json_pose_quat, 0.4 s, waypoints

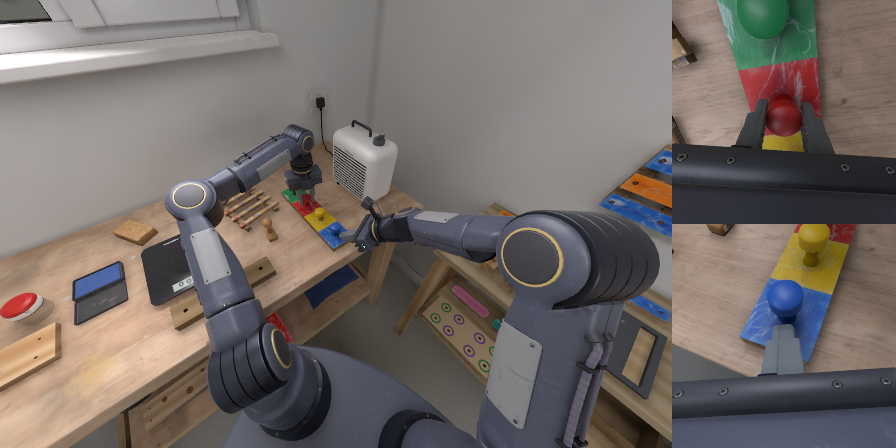R 460 182 33, 6 77 -64, 100 -8 1, 0. L 550 363 46, 0 0 -100, 72 -69 0, 32. Base. Camera 45 33 576, 62 26 -74, 39 -92 0
{"right": {"position": [0.460, 0.182, 0.033], "rotation": [0.287, -0.663, -0.615, -0.315], "gripper": 0.000}, "left": {"position": [0.550, 0.363, 0.046], "rotation": [0.000, 0.920, 0.392, -0.001], "gripper": 0.032}, "base": [0.000, 0.000, 0.000]}

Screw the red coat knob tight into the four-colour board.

{"right": {"position": [0.459, 0.181, 0.029], "rotation": [0.285, -0.665, -0.616, -0.311]}, "left": {"position": [0.550, 0.364, 0.044], "rotation": [0.001, 0.954, 0.300, -0.001], "gripper": 0.042}}
